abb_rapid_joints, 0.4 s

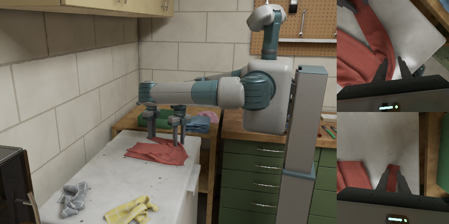R joints 71 25 -81 79 -107 88 59, 683 -143 19, 0 0 -100, -11 -99 0, 28. L joints 85 1 -108 97 -98 73 66, 493 -105 19, 1 0 -100, -53 -85 -1, 37. Torso joints 766. Base. Camera -35 1243 665, 38 -87 -30, -91 -40 1
T_ROB_R: MoveAbsJ [70.9,25.0,-80.8,79.1,-107.3,87.8,59.5], vmax, fine, tool0;
T_ROB_R: g_MoveTo 27.6;
T_ROB_L: MoveAbsJ [84.7,1.3,-107.6,97.0,-98.4,73.4,65.8], vmax, fine, tool0;
T_ROB_L: g_MoveTo 36.7;
Set_torso [765.8];
Set_base [0.0,0.0,0.0];

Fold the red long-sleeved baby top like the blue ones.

T_ROB_R: MoveAbsJ [70.8,25.9,-80.8,79.4,-107.3,87.5,58.9], vmax, fine, tool0;
T_ROB_L: MoveAbsJ [84.6,1.2,-107.7,97.0,-98.6,73.2,65.8], vmax, fine, tool0;
Set_base [0.0,-0.1,0.0];
